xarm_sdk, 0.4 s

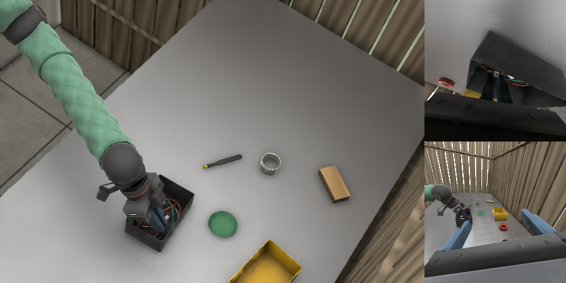R 863 19 244, 28 96 -7, 91 -24 33, 110. L 773 370 35, 52 10 -85, -34 94 -10, 9. Camera 1108 -235 1405, -23 52 -82, 79 59 16
right.set_servo_cartesian([862.6, 19.4, 243.8, 102.3, -70.1, 152.3])
right.set_gripper_position(850)
left.set_servo_cartesian([773.1, 370.1, 35.4, -173.4, 31.6, -156.6])
left.set_gripper_position(68)

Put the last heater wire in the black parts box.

right.set_servo_cartesian([862.8, 19.6, 243.7, 102.1, -70.1, 152.5])
left.set_servo_cartesian([773.2, 370.2, 35.8, -173.5, 31.6, -156.6])
left.set_gripper_position(186)
